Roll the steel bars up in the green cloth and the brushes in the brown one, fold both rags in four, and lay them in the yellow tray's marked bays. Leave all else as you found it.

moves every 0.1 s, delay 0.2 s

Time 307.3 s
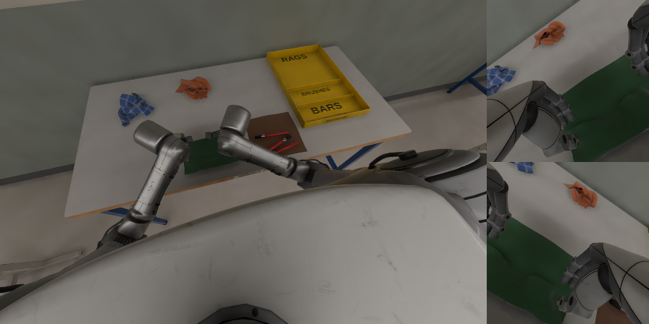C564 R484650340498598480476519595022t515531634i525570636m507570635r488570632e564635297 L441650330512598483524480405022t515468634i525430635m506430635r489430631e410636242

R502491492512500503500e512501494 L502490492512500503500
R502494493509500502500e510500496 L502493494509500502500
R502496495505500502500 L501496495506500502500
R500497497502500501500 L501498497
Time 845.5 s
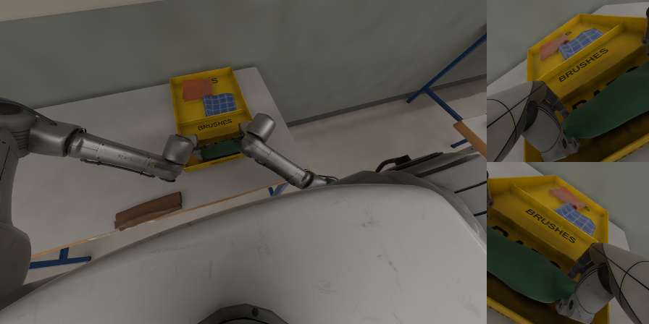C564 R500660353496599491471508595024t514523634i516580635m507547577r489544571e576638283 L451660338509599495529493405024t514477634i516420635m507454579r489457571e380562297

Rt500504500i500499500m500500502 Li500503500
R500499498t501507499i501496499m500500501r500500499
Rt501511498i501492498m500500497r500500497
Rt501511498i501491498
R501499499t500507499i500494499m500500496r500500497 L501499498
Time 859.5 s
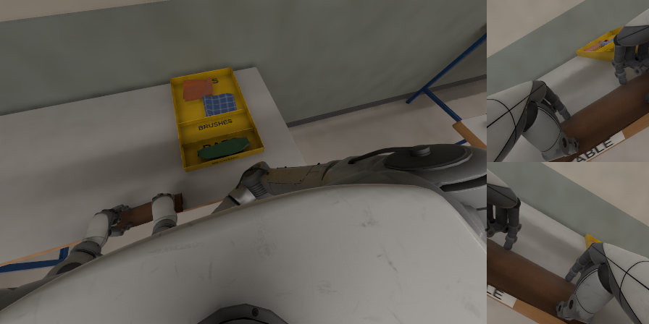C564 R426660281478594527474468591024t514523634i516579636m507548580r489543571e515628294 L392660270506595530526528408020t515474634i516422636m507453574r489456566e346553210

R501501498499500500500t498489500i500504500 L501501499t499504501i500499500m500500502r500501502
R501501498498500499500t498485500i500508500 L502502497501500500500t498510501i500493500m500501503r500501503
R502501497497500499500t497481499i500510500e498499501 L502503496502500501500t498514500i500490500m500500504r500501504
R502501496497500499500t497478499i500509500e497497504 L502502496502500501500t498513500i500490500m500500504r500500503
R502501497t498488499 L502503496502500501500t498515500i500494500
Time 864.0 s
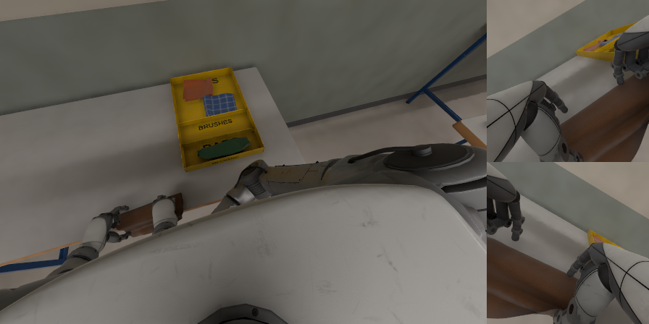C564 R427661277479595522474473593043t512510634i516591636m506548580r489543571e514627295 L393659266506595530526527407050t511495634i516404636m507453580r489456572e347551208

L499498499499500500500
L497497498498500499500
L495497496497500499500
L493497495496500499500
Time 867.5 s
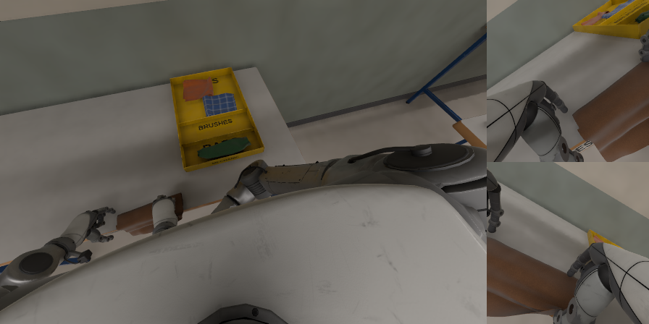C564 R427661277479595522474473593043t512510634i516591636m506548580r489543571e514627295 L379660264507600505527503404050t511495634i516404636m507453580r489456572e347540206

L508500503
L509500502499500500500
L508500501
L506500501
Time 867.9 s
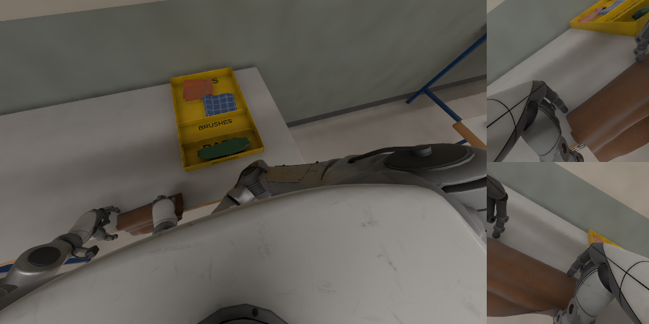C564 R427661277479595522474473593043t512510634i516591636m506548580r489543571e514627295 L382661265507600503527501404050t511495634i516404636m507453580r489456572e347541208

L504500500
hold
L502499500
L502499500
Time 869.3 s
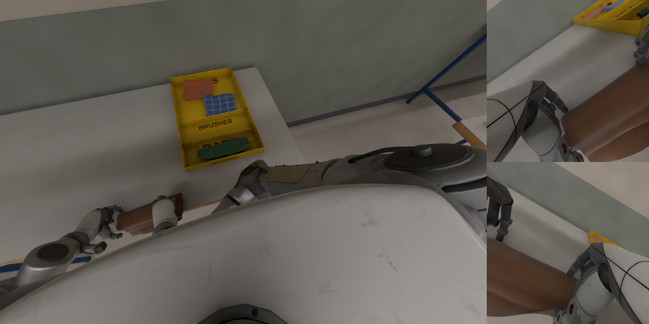C564 R427661277479595522474473593043t512510634i516591636m506548580r489543571e514627295 L385662265507600502535500406050t511495634i516404636m507453580r489456572e346544210

L502499500500496501500
L502499500500497500500
hold
hold
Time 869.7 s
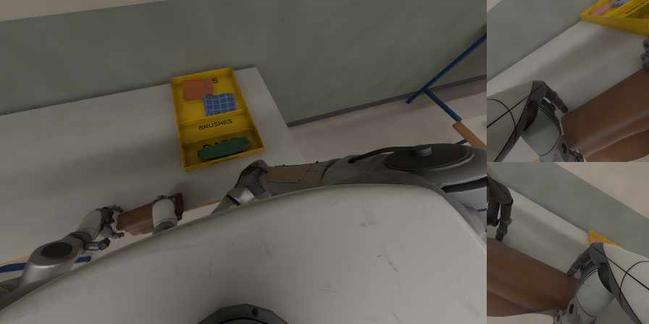C564 R427661277479595522474473593043t512510634i516591636m506548580r489543571e514627295 L385662266506600503541500409050t511495634i516404636m507453580r489456572e346545210

Lt500499500
L501499500t501495500i500504500
hold
Lt501495500
Lt501496500i500504500
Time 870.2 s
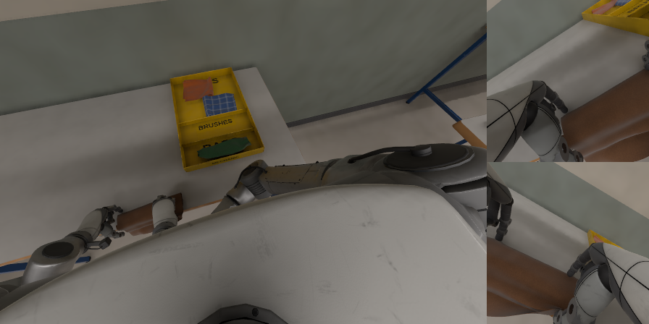C564 R427661277479595522474473593043t512510634i516591636m506548580r489543571e514627295 L385662266507600503542500409045t512491634i516407636m507453580r489456572e346545210

Lt501496500i500504500
Lt500496500i500504500
Li500504500
Lt500498500i500505500
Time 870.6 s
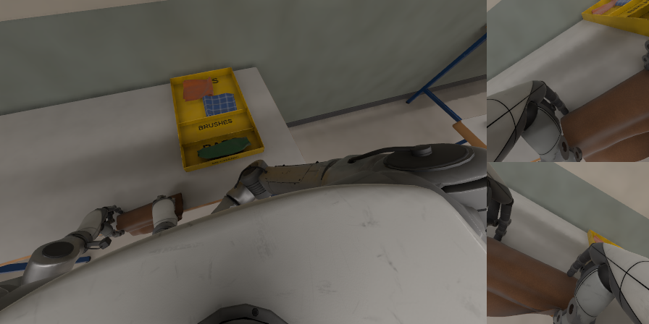C564 R427661277479595522474473593043t512510634i516591636m506548580r489543571e514627295 L385662266507600503542500409038t513486634i516411636m507453580r489456572e346545210

Li500505500
Lt500499500i500505500
Lt500498500i500506500
Lt500498500i500506500
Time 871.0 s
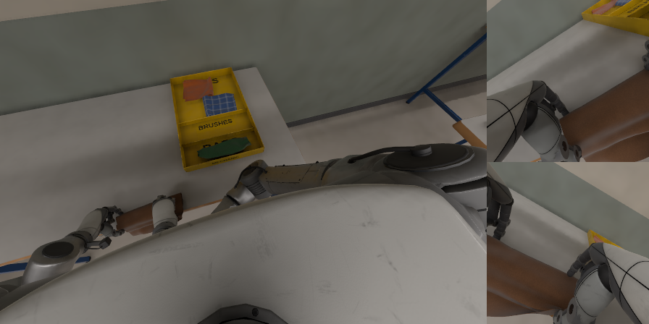C564 R427661277479595522474473593043t512510634i516591636m506548580r489543571e514627295 L385662266507600503542500409034t513485634i516416636m507453580r489456572e346545210

Lt500497500i500506500
Lt500497500i500506499
Lt501496500i500506499
Lt501496500i500506500
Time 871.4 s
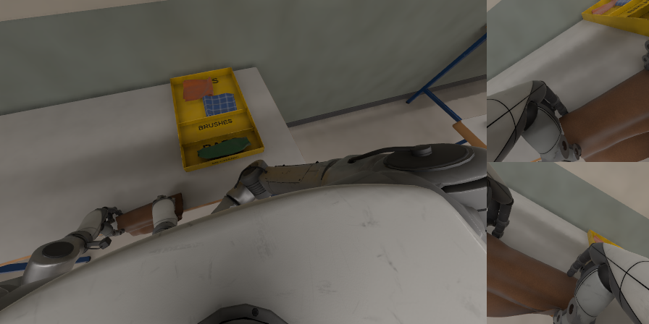C564 R427661277479595522474473593043t512510634i516591636m506548580r489543571e514627295 L385662266507600503542500409027t513482634i516423636m507453580r489456572e346545210

Lt501496500
Lt501496500i500504500
Lt500496500i500505500
Lt500496500i500505500
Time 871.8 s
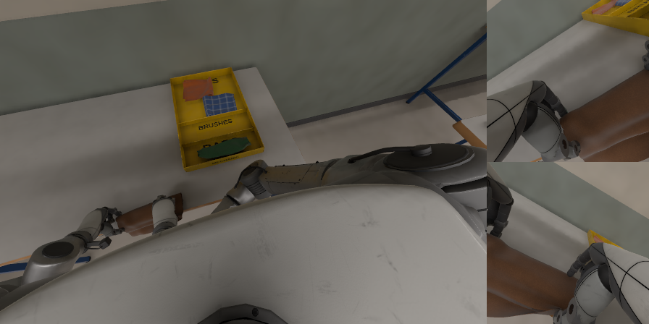C564 R427661277479595522474473593043t512510634i516591636m506548580r489543571e514627295 L385662266507600503542500409020t514477634i516429636m507453580r489456572e346545210

Lt500496500i500505500
Lt501496500i501506500
Lt501496500i501506500
Lt501495500i501506500
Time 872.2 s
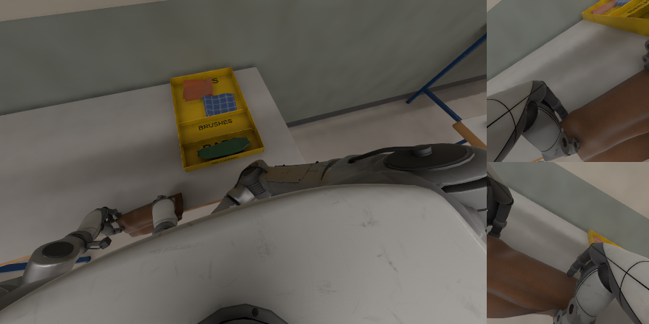C564 R427661277479595522474473593043t512510634i516591636m506548580r489543571e514627295 L385662266507600503542500409013t515473634i517435636m507453580r489456572e346545210

L501499500t501495500i501507499
Lt501495500i501507499
Lt501495500i501506499
Lt501495500i501505499
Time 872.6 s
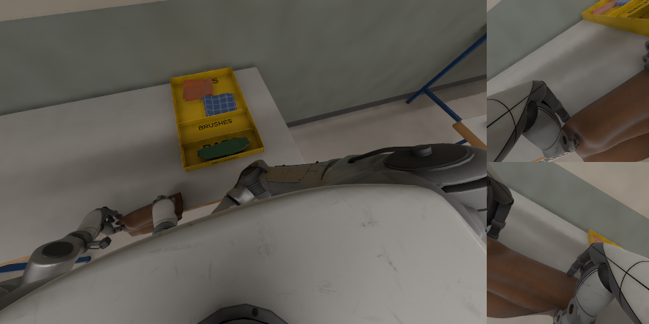C564 R427661277479595522474473593043t512510634i516591636m506548580r489543571e514627295 L385662266507600503542500409006t515469634i518441636m507453580r489456572e346545210

Lt501494500i500505499
Lt501494500
Lt501494500i500503499
Lt501494500i501504499
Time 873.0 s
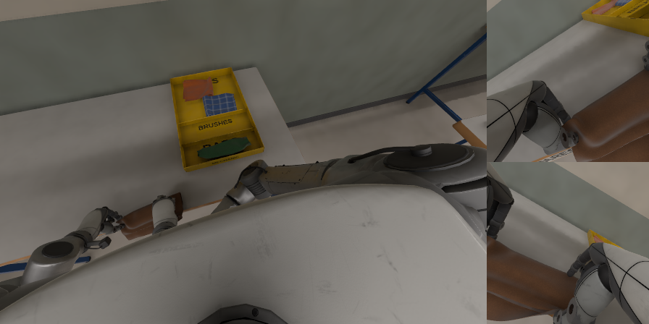C564 R427661277479595522474473593043t512510634i516591636m506548580r489543571e514627295 L385662266507600503542500409000t516464635i518445635m507453580r489456572e346545210

Lt501493500
Lt501493499
Lt501495499i500501500
Lt503479493i503518493m500500498r500500498
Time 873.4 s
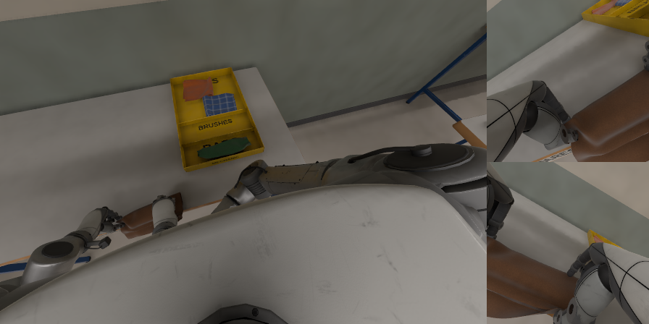C564 R427661277479595522474473593043t512510634i516591636m506548580r489543571e513627295 L385662266507600503542500409000t516461636i518445636m507453580r489456572e346545210

Lt504465484i506532483m500500496r500500497
Lt507454474i510542472r500500497
Lt507453474m500500497r500500497
Lt507453474m500500497r500500497
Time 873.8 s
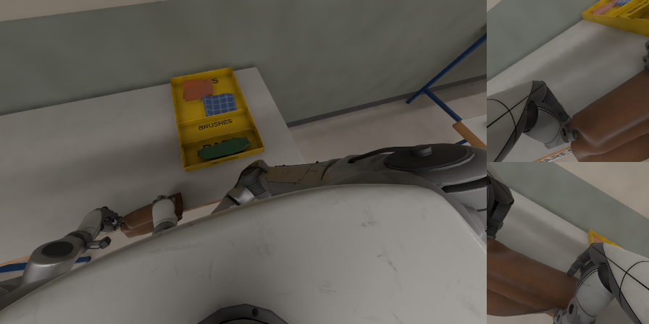C564 R427661277479595522474473593043t512510634i516591636m506548580r489543571e514627295 L385662266507600503542500409000t517460635i518447635m507453577r489456569e346545210

L501499500t507454474m500500497r500500497
Lt507454474m500500497r500500497
L500500501t507454474m500500497r500499497
Lt507454474m500500497r500499497
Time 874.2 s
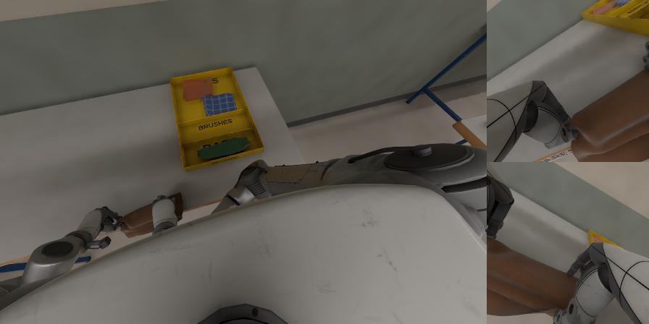C564 R427661277479595522474473593043t512510634i516591636m506548580r489543571e514627295 L385662266507600503542500409000t517460635i518446635m507453573r489456565e346545210

L501499501t507454474m500500497r500499497
Lt507454474m500500497
Lt507454474m500499498r500499498
L500500501t507454474m500499498
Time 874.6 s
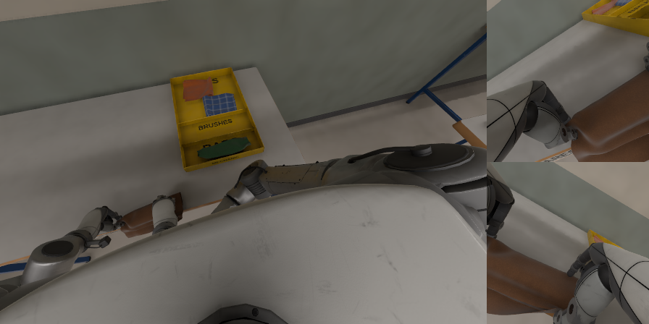C564 R427661277479595522474473593043t512510634i516591636m506548580r489543571e514627295 L385662267507600503542500409000t517460635i518446635m507453570r489455562e346545210

Lt507454474m500499499r500498499
Lt507454474
Lt507454474
L501499501t507454474
Lt507454474
L500500501t507454474
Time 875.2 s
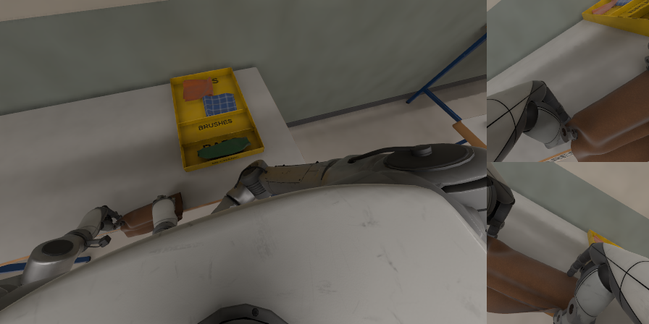C564 R427661277479595522474473593043t512510634i516591636m506548580r489543571e513627295 L385662267507600503542500409000t517460635i518446635m507452568r489453560e346545211

Lt507454474
L501499500t507454474
Lt507454474
Lt507454474
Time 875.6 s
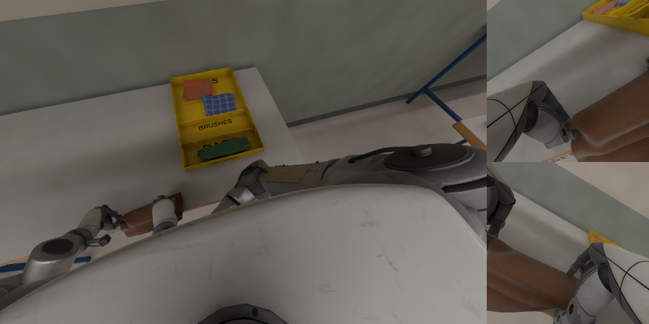C564 R427661277479595522474473593043t512510634i516591636m506548580r489543571e514627295 L384662267507600503542500409000t517460635i518446635m507452568r489453560e346545211

Lt507454474
Lt507454474
Lt507454474
Lt507454474
Lt507454475
Lt507454475
Lt507454474
Lt507454474
Lt507454474
Lt507454475
Rt500497500i500503500 Lt507454475
R502498500499500500500t499495500i500505500 Lt507454474
R502496499 Lt507454474
R502494499497500499500 Lt507454474
R503492499496500499500e504504495 Lt507454475
R506493500496500499500e507507493 Lt507454475
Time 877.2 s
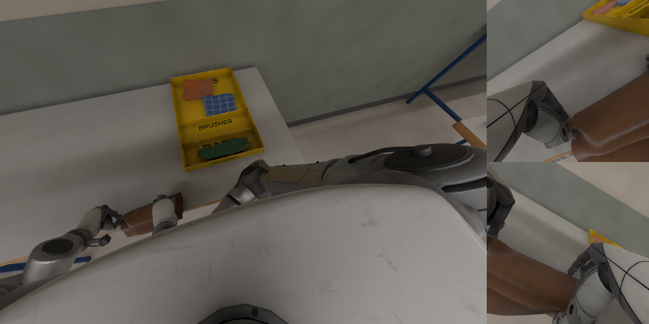C564 R427660277480596519473475593050t511506634i516596636m506548580r489543571e514627295 L384662267507600503542500409000t517460635i518446635m507452568r489453560e346545211

R508494500497500499500e508507494 Lt507454475
R509495500498500499500 Lt507454474
R509496501 Lt507454475
R510497502499500500500 Lt507454475
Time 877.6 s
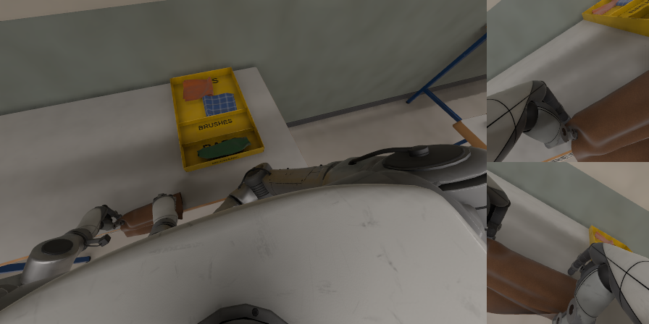C564 R430657277481597515473481594050t511505634i516596636m506548580r489543571e517629294 L384662267507600503542500409000t517460635i518446635m507452568r489453560e346545211

R510497502498500500500 Lt507454475
R510498503498500499500 Lt507454475
R510499504498499499500 Lt507454475
R510500505498499499500 Lt507454475
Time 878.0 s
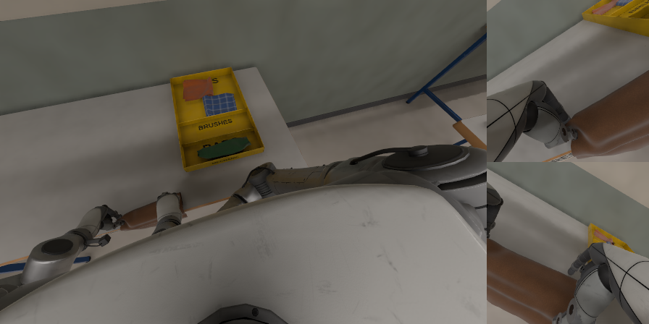C564 R433656278482598512473483595050t511505634i516596636m506548580r489543571e521630295 L384662267507600503542500409000t517460635i518446635m507452568r489453560e346545211

R509500505498499498500 Lt507454475
R509500506498499498500 Lt507454475
R509500506498499499500 Lt507454475
R509500506499499499500 Lt507454475
